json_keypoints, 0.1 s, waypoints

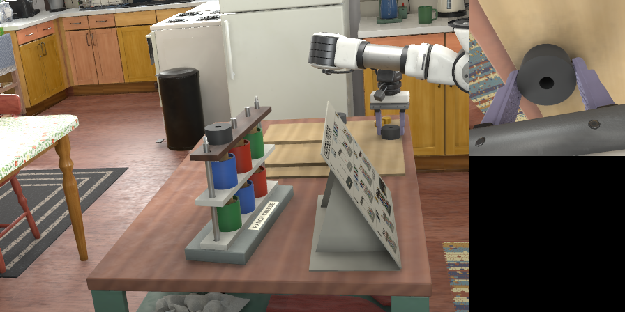R 432 -417 888, 0 0 -100, 99 -14 0, 56. Base. Camera 457 1574 1501, 22 -92 -31, -98 -20 -10
{"arm": {"points": [432.2, -416.7, 1007.7, 394.9, -411.4, 887.6, 469.9, -422.4, 887.8]}, "base": [0.0, 0.0, 0.000]}

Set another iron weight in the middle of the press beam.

{"arm": {"points": [434.6, -413.6, 1026.6, 399.4, -408.1, 906.6, 469.9, -418.8, 906.6]}, "base": [0.8, -0.3, 0.000]}
